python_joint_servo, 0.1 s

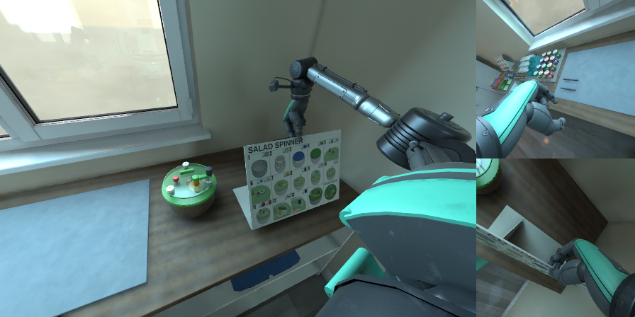R joints 79 74 -62 74 76 -107 10, 404 -533 303, -65 6 -76, 73 -24 -64, 0, tips 16 41 124, 25 53 125, 7 55 124, -10 43 56, -22 42 51. L joints 10 57 26 128 47 -110 40, 390 428 352, 0 -1 -100, -86 -51 1, 21, tips 15 -22 125, 15 -72 125, 7 -43 74, -10 -40 66, -22 -39 60. Torso joints 321. Base. Head -35 35. Camera 96 -50 611, 64 -47 -61, -57 -82 3
right.servo_j([1.384, 1.293, -1.086, 1.294, 1.330, -1.870, 0.167])
right.gripper.move(0.000)
right.move_thumb(0.016, 0.041, 0.124)
right.move_index(0.025, 0.053, 0.125)
right.move_middle(0.007, 0.055, 0.124)
right.move_ring(-0.010, 0.043, 0.056)
right.move_little(-0.022, 0.042, 0.051)
left.servo_j([0.175, 0.999, 0.455, 2.234, 0.818, -1.919, 0.698])
left.gripper.move(0.021)
left.move_thumb(0.015, -0.022, 0.125)
left.move_index(0.015, -0.072, 0.125)
left.move_middle(0.007, -0.043, 0.074)
left.move_ring(-0.010, -0.040, 0.066)
left.move_little(-0.022, -0.039, 0.060)
torso.move(0.321)
base.move(0.000, 0.000, 0.000)
head.move(-0.605, 0.610)

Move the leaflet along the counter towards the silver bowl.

right.servo_j([1.374, 1.289, -1.088, 1.291, 1.331, -1.860, 0.169])
right.move_thumb(0.017, 0.073, 0.107)
right.move_index(0.020, 0.038, 0.118)
right.move_middle(0.006, 0.043, 0.119)
right.move_little(-0.021, 0.041, 0.051)
left.servo_j([0.174, 0.999, 0.457, 2.234, 0.817, -1.919, 0.697])
left.gripper.move(0.020)
left.move_index(0.015, -0.071, 0.125)
left.move_middle(0.007, -0.043, 0.075)
left.move_little(-0.021, -0.039, 0.060)
